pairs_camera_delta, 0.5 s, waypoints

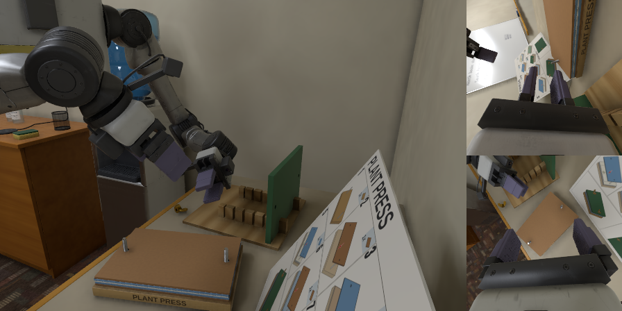R -114 2 453, 45 61 65, 67 26 -70, 94. L -54 78 642, -10 56 -82, 41 78 48, 27. Base. Camera 392, 0 -95 -32

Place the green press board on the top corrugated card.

R: position x=+0 y=+0 z=+0 | L: position x=+63 y=-62 z=+2 rotation rx=+13.8 ry=+30.0 rz=-14.9
